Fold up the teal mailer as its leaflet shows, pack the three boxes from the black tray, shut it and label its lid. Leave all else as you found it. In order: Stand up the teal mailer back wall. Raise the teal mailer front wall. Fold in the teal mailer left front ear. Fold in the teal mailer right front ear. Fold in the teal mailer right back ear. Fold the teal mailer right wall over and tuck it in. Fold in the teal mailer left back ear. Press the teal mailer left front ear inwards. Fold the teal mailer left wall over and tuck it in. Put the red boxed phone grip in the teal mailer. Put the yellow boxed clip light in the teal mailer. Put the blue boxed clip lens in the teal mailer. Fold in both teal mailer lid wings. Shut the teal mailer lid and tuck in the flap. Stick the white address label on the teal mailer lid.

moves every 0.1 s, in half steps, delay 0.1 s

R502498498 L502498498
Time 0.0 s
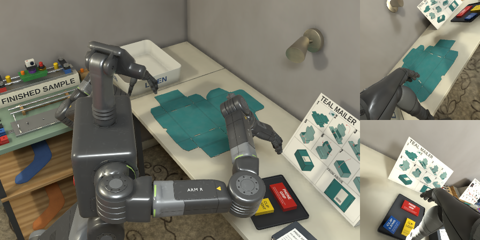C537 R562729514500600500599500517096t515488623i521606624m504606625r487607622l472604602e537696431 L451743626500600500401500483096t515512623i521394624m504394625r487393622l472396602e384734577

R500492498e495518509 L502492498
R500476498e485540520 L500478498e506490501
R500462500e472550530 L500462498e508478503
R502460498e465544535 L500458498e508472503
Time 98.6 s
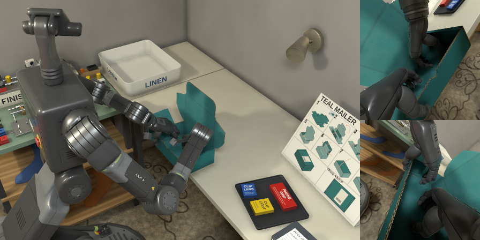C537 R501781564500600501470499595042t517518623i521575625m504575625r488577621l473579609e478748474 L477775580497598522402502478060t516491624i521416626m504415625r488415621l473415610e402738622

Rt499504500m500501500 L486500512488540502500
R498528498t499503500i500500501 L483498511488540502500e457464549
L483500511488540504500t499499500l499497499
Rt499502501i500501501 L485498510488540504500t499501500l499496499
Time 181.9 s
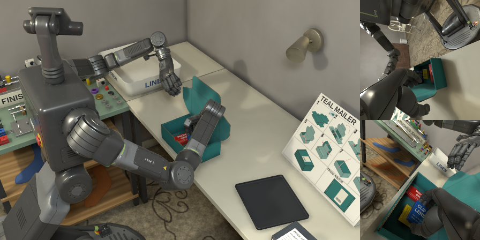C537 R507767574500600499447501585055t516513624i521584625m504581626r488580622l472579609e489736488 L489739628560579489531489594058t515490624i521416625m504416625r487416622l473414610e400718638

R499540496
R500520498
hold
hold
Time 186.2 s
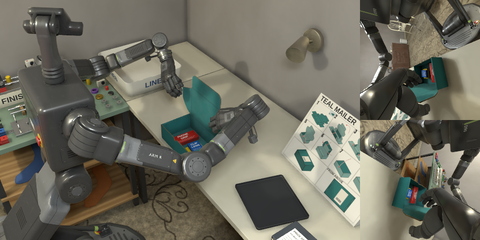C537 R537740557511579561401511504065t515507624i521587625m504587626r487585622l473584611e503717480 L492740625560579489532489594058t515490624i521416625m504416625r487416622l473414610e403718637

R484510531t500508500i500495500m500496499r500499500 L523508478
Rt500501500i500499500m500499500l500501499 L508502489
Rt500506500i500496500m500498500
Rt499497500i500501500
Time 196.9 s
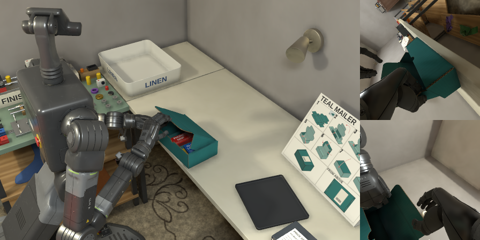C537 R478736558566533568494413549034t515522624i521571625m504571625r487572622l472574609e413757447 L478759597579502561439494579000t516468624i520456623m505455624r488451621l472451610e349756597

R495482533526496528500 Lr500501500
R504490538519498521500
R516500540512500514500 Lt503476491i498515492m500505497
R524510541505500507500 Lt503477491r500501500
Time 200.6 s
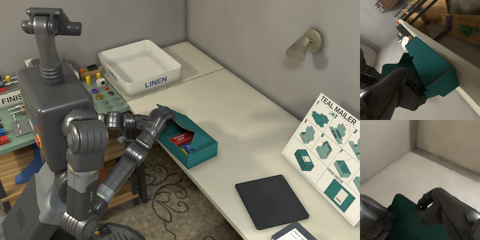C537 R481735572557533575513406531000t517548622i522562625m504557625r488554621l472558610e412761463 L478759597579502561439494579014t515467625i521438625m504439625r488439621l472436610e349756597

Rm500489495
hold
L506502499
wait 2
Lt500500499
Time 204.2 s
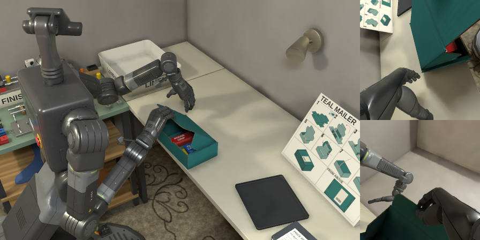C537 R481735572557533575513406531000t516548622i520561624m503556624r488554621l472558610e412761463 L492758625476588541421458544094t515508624i521399625m504399625r488398622l472399604e416733617

L566498428488488518500e574426483
L564498428488488516500e576428467
L560500428488490514500e575440447
Rt499523488i500482493m502488494 L552504430490492514500e562448440
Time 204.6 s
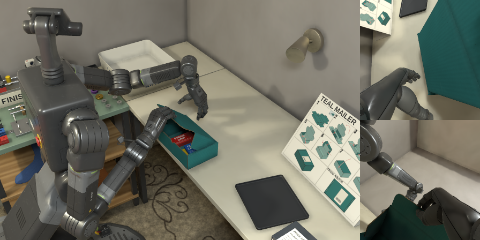C537 R481735572557533575513406531000t516548622i520561624m503556624r488554621l472558610e412761463 L505757611462587531423451541094t515508624i521399625m504399625r488398622l472399604e432719612

L533508438493494509500e540464458
L515512449e515484482
L500514458e502500498
L496514460e498504500
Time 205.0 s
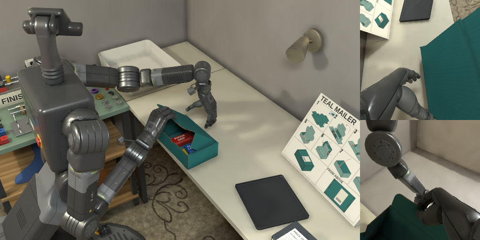C537 R481735571557533575513406531000t516547622i521561625m505557625r488554621l472558610e412761463 L512759599454585525425448540094t515508624i521399625m504399625r488398622l472399604e441712604

L496510474e498502502
hold
L500500498i501500500
hold
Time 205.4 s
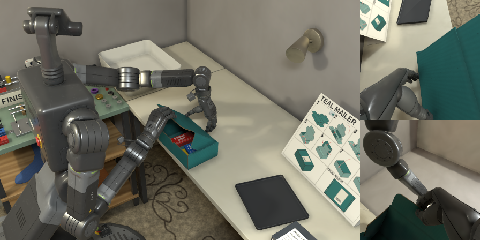C537 R481735571557533575513406531000t516547622i521561625m505557625r488554621l472558610e412761463 L511761593455586525425448540094t515508624i520399625m504399625r488398622l472399604e440712604

hold
R503500504508500489500 L498498498500500502500
R505500503517500475500 Li502500500
R507502503522500469500e582506470 L500498498501500504500i502500500e506486499
R508502503521500467500 L499498496503500506500e508482499
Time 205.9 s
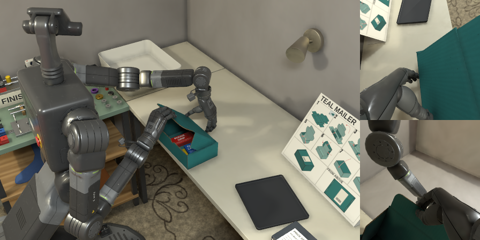C537 R481735572559525577507404526000t516548622i521561625m506557625r488554620l472558610e417762461 L511761593454585525425448540094t515507624i520398625m504399625r488398622l472399604e441712604

R507506503521500467500 Le508482499
R504512501521500467500t498521488i499480491r500499500 L497498496501500504500
R500522500520500471500 L497498496501500504500
R498530500519500475500 L497498496501502506500i503501501e508486497
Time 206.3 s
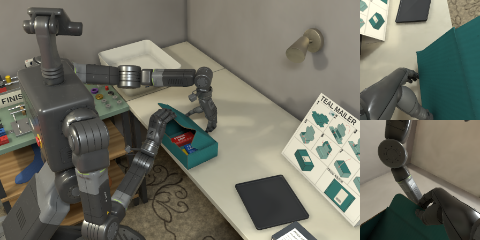C537 R482735572562501578486402513000t517548622i521563625m506557625r488554621l472558610e431762458 L511761593452584526426445539094t515507624i520398625m504399625r488398622l472399604e442709603

R498536500511500480500 L497498496503502506500e508482499
R500540500506500489500t497520490r500497499 L497498496e508484499
R504542501 L497498494501502506500i504503501e505488491
R507542503498500502500 L495500495501502506500e507488493
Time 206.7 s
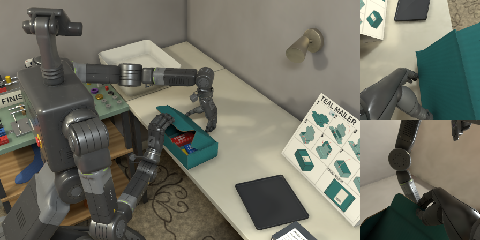C537 R481740571561485578473404503000t517549621i522562625m506557625r488554621l472558610e436762460 L511760592450582527427443538095t515507624i520397625m504399625r488398622l472399604e443706603

R509542505495500505500 L495500495501502506500i505505501e507488495
R509540505493500507500t498522488i498483493m499487493 L495498495501502506500i505506502e507488493
R509538505493500507500 L495498493501502506500e507490491
R509534505495500509500t499526486i499487494 L495498493501502506500i505507502e507490491
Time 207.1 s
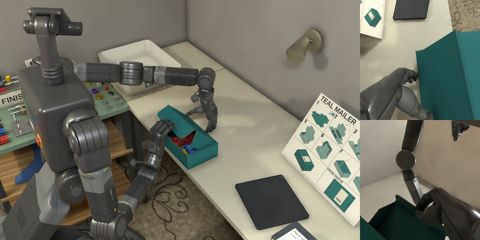C537 R481748572561487578474403505000t516545623i521558623m505557625r487555621l472558610e436762460 L511760592448580528428441537095t515507624i520396624m504399625r488398622l472399604e445703602

R509526505
Rt502528485i500489495 Li506509502
R509512505495500505500
Li506510503
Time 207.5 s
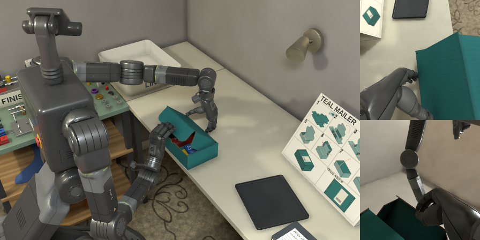C537 R482751572562488578476403505000t514544624i521557623m504559624r487557622l472558610e436763461 L511759592447579529429439535096t515507624i520395624m504399625r488398622l472399604e445702601

Li506511503
Re516498496
Re539494488 Li506512503
Re558490485
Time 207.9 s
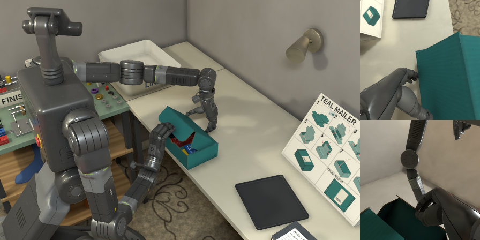C537 R482751572562489578475403506000t514544624i521558623m504559624r487557622l472558610e436762461 L511759592447579529429439535095t515507624i520396624m504399625r488398622l472399604e446702601

Re565488486 Li507513503
Re569484488 Li507513504
Re570482492 Li507514504
Rt503528485i499489496r501494498e570478496 L493500495497504505500
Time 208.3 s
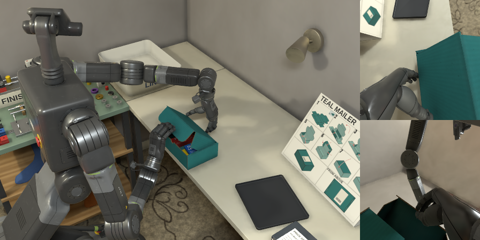C537 R482751572562489578475403506000t514543624i521558623m504559624r487557622l472558610e447760459 L512759592447579529429439535095t515507624i521396625m504399625r488398622l472399604e446702601

Rt503527486i499490497e569476500 Li506514503
R502508502493506509500t501513495i500495499m501493498r500497499e536488499 L492502497494506499500i506514503
R494508499492520515500t499500500i501500500m500499500r500499500e485506496 L492504497491508491500e481508537
R492508497489522520500t500499500i500501499m500501500r500501500l500501500 L490504499488506488500e475508548
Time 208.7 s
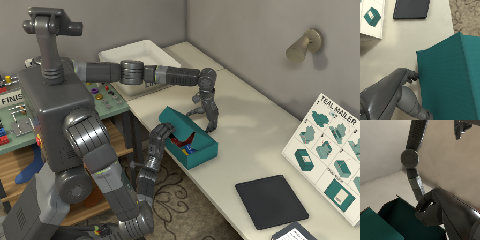C537 R481752572565490576477403507001t514542624i521558624m504560624r487557622l472558610e458757459 L512760592448581529428441536094t515507624i521399626m504399625r488398622l472399604e445702601

R496508499485514524500t500500499i500502499m499501500r500502500l500502500 L490504501488504488500
R504510499483504525500t500500499i500502500m500501500r500502499l500503500 L492502503490504487500
R508510501484500527500t500499499i500502500m500501499r500502499l500504500 L494502503492504489500i502508501
R510510501482500529500t501487500i500511502m500507500r500507499l501509500 L497500505493502491500i501506501
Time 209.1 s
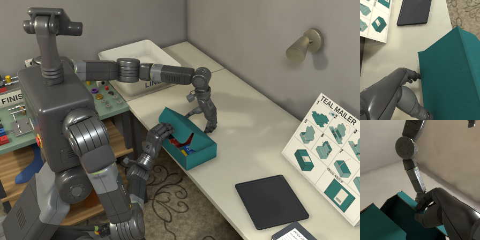C537 R481754571571506570492402517010t514537625i521561623m504565625r487561622l472560610e452759456 L511761592457587525424450541091t515507624i525404627m504399625r488398622l472399604e441704609

R510510501482500529500t501480499i500518502m500514500r500515499l501512500 L496500503493500493500i501504500
R508510501482500529500t501477499i500520502m500519500r501515499l500515500 L494500503495502493500i501502500
R506508501484500529500t500487500i500512501m501517500r501515499l500513500 L494502501495502495500i500501500
R504506501482500529500t500495500i500504500m501511499r501506500 L494500501495502495500i500499500
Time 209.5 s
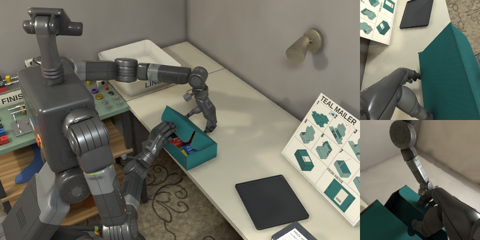C537 R482757571568527568509405529049t515517624i521580626m504582624r487577621l473575610e446759453 L511762593461590522421456543091t514508624i525405627m504399625r488398622l472399604e438706613

R506502501482500527500i500499500l500504499e457506496 L494502501495500495500i499498500
R504498499484500527500i500497500m500503501 L494504501495500495500t502500500i499497499
R504498499485500524500i500497499m500497501r500498501 L494506503495500495500t503500500i498497499
R504498497487500522500i500498500m499495502r499497501 L494506503495500493500t505499501i498497499
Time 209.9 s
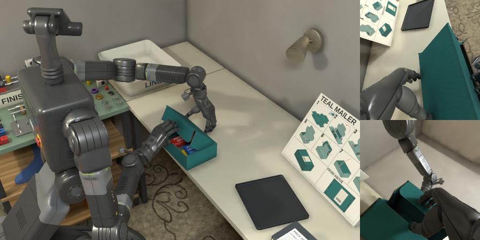C537 R483758571562546564525411539055t515515624i521580626m505590624r488582621l473581609e438760452 L511762592464591520420459544093t512509624i523403626m504399625r488398622l472399604e436707615

R504498497487500520500i500499500m499494502 Li498497499
R504498497488500518500m499495501 L494506503497500492500t506498501
R502500498490500518500m499497501 L496506503497500494500i499498500
R502502498494500513500m499498501 L496506503497500494500i500499500
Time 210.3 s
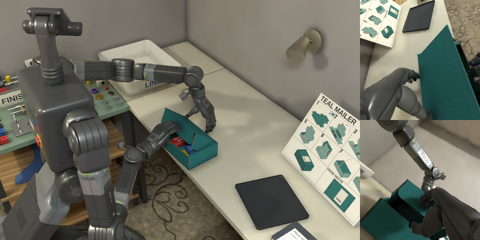C537 R483758570555558560536419546050t515515624i521578625m505582625r487579622l473581609e436761452 L511762593468593518419463545095t514509624i521399625m504399625r488398622l472399604e434708617

R502500500495500507500e504500501 Lt505497501
R502500500
Rm499502500r500501500 Lt505496501
Lt505495502
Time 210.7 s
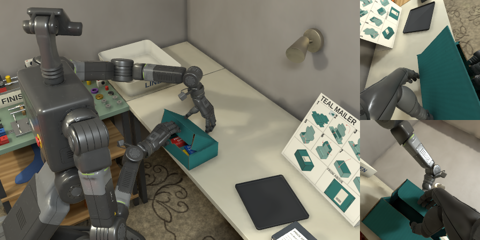C537 R483758570552562559539421548049t515515624i521578625m504580626r487578622l473581609e437760452 L511762593469593518419464546096t514510624i521398625m504399625r488398622l472399604e433709618

Rm500503500
R502502500 L494506501498496498500
R500508500502500498500m500503501 L488506502495490493500t505494501
R496514499503498495500m500504501 L482508503492488489500t506494502
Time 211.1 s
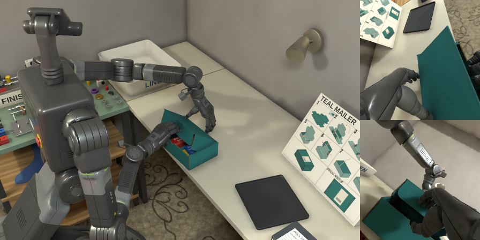C537 R482759569553562559539421548049t515515624i521578625m504580625r488578622l473581609e437760452 L511762593469593517418464545096t514509624i521398625m504399625r488398622l472399604e433709618

R496518499505498493500r500502500 L482512503492490487500i501501501
R496518499505496493500 L484516504492494485500
R496518499505496495500m500505501 L488518502492498485500t509495502
R494518499503496495500m500506501 L488518504492498485500t510494502
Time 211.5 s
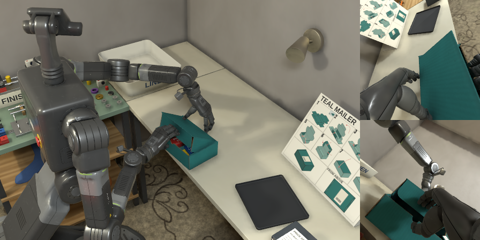C537 R482762569554558561535419546049t515515624i521578625m504579625r488579621l473581609e433760451 L509762593474596513414471542096t512509624i520398626m504399625r488398622l472399604e428711622

R494518499503496495500 L488520504492498487500
R496518499505496493500m500507501 L488522504492498485500t509493502
R496518499505496493500 L488522504492500487500t504494502i501500500m500501500
R496516501m500508500e505500495 L488522504494500487500t501487503i500504501m500503501
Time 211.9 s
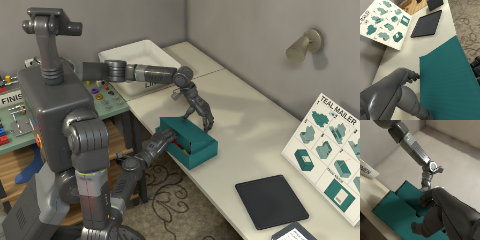C537 R480766568554554564530416545049t515515624i521578625m504579625r488579621l473581609e431760449 L509763593482598509412480543096t515510624i520399626m504399625r488398622l472399604e424714625

R498508502501498496500e502500498 Lt500478504i500509502m500506501
Rm500508501 Lt500477503
R503496504m500508501 L493520505t501481503i501507502m500502500
Lt501487502i502505501m500499499
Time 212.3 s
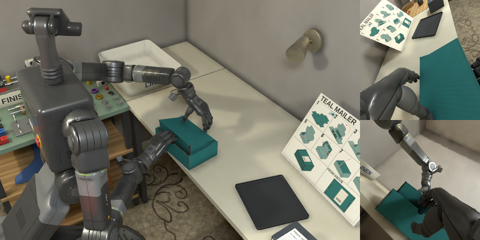C537 R479768568555552566528415544050t515515624i521578625m504581625r488579621l473581609e432760448 L508763593485599508411483542089t513506625i519400626m504404626r488398622l472399604e422715626

Lt502492502i502503501m500497500
R505496503t500497500i500503500m499512501r500505500l500503500 Lt502494502i502502501m500497500
R493492497m499513501r500506500 Lt502495501i502500500
R484486488i500503500m499514501r500506500
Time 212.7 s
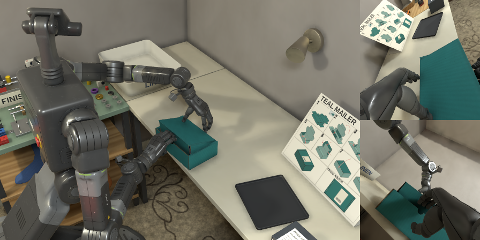C537 R479768567555552566528415544052t515514624i521580625m504582625r488580621l473583609e432759448 L509763593485599508411484542091t513507624i519401626m504401626r488398622l472399604e422715626

R484470488499500504500r500505500 Lt502489502i501503501m500501500
R493450495495500507500r499500500e460500500 Lt502491502i501502501
R500434502495500509500m500504500r500498500e477502507 Lt501494502i501502501m500499500
R505434503495498509500m501492500r500497500e523502505 Lt500496501i502501500
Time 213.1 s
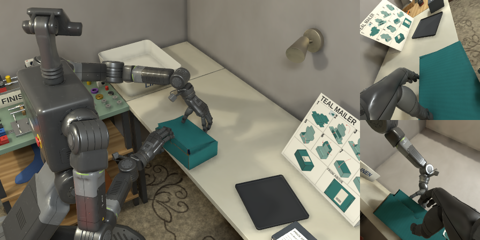C537 R476762566553555565530416546061t515512624i521582625m503595626r487585621l473584609e426759447 L508764593486599507411484542091t515507624i519400626m504402626r488398622l472399604e422716626

R518450514493498509500m501489500e562504509 Lt500497501
R530472522491496509500m500489500e582504518 Lt500495501
R534494527493498509500e570504524 Lt500496501
R530512526495498507500e548502521 Lt500497501
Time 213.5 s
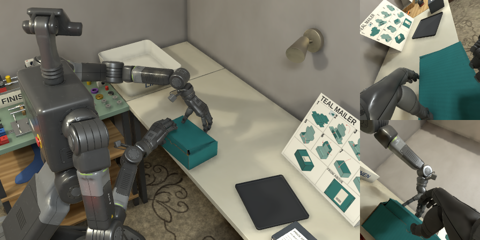C537 R480754568549560563534420550056t515512624i521582625m504584626r487583621l473584609e435760449 L508764593486599507411484542092t515507625i520400626m504400626r488398622l472399604e421716626

R516532516e512502512 Lt500497501
R505542503498500502500e480502503 Lt500498500i501500500
R493548495e459504496 Lt500496501
R491546493e451504499
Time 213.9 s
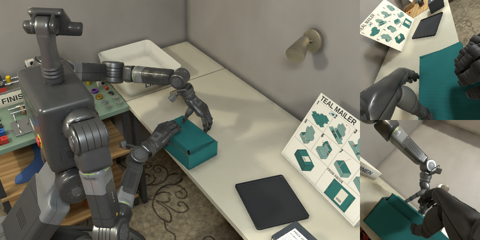C537 R483760571547563562536422551055t515512624i521582625m504582626r487583621l473584609e439760452 L508764593486599507411484542093t515508624i520400625m504400626r488398622l472399604e421716626

R493546495e454502501 L496510503498500498500t500497501
R495542497e456502504
R496536499e459502508 Lt500498500
R496534499e461502510
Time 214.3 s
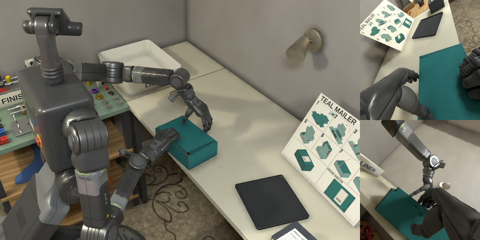C537 R482768570547563562536422551056t515512624i521582625m504582626r487583621l473584609e430761452 L508765593486599506411485542092t515506625i520399625m504400626r488398622l472399604e421716626

R498522498m500499499e475502508
Re488500504
Ri500498500m501498499 Lm500499500
hold
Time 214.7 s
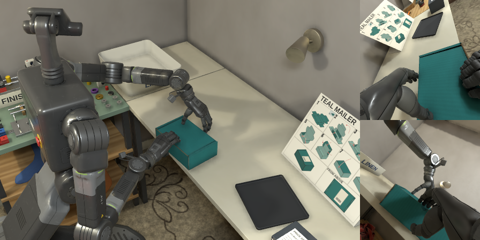C537 R481772570547563562536422551057t515512624i521583625m504584625r487583621l473584609e425761453 L508766593487599506411485542092t515506625i520398625m504400626r488398622l472399604e420717627

Ri500497500
R498488500501504496500t500505500i500499500m500500501r500495500l500494500e489502506 L500490502t500492502i501505502m500504500r500507500l500505503
R496464501508514487500t500511500i499500500r500489500e473502512 L507466505t500478503i501512503m500508500
R497438494515522480500t501504500i500498500m500499500r500496500l500497500e483500509 L506446511500504498500t501465500i500519503m500512499
R497426480519528475500t501507499i500494499m500496499r500498500l500499500e497498496 L494436517497512496500t501466498i500518502m500510500
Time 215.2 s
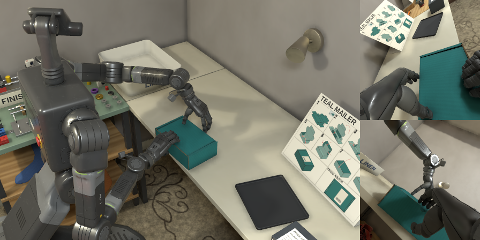C537 R481770570551560561536420549052t515516624i521582625m504583626r487578621l473579609e422761454 L508764594486599506411485542080t515498626i520403627m504403626r488404622l472403606e421716627

R500436456519526475500t500499500i500499500m500498500r500499500l500497500e498492474 L473448522495520495500t501476495i500513499m500508499r500503500l500502501
R501456439515520480500t500503500i500495500m500494500r500495500l500494500 L464468519495522495500t499507498i501486497m500502500r500502500l500499500
R502478455i500496500m500490500 L473486512497514496500i501487497m500505500r500507500l500504502
Ri500495500m500495500 Li500495498m500510501r500511500l500509502
